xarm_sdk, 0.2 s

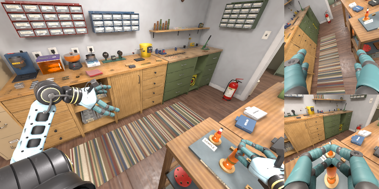R 546 -117 1042, 85 43 -31, 45 -89 0, 0, tips 19 -7 128, 19 4 128, -19 6 128, -19 -5 128. L 368 412 1132, 81 -20 -55, -44 -83 -35, 112, tips 19 66 131, 19 -66 131, -19 -66 131, -19 66 131. Base. Camera 123 53 1446, 66 49 -57, 59 -81 0
right.set_servo_cartesian([545.8, -117.0, 1041.8, 179.6, -72.2, 27.1])
right.set_gripper_position(0)
right.move_thumb(18.6, -6.7, 128.4)
right.move_index(18.6, 4.2, 128.0)
right.move_middle(-18.6, 5.8, 128.1)
right.move_ring(-18.6, -5.0, 128.1)
left.set_servo_cartesian([368.1, 411.9, 1132.4, -147.6, -49.4, -53.9])
left.set_gripper_position(850)
left.move_thumb(18.6, 66.1, 131.0)
left.move_index(18.6, -66.1, 131.0)
left.move_middle(-18.6, -66.1, 131.0)
left.move_ring(-18.6, 66.2, 131.0)
base.move(0.0, 0.0, 0.0)

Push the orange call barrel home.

right.set_servo_cartesian([546.0, -116.9, 1039.2, 179.6, -72.2, 27.1])
right.move_thumb(18.6, -11.7, 130.4)
right.move_index(18.6, 8.2, 130.0)
right.move_middle(-18.6, 9.8, 130.1)
right.move_ring(-18.6, -9.0, 130.1)
left.set_servo_cartesian([368.0, 412.0, 1132.4, -147.5, -49.4, -54.0])
